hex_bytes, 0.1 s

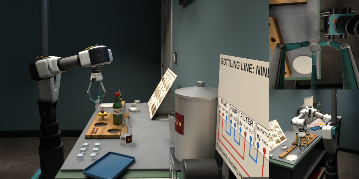R -257 407 1642, 0 100 0, -83 0 55, 31, tips 0 -22 199, 19 11 199, -19 11 199. Base. Camera 481, 0 19 98, 100 2 0

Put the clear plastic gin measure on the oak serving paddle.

87C7517A1800800800E838008008008008008008087FA7F3800800800
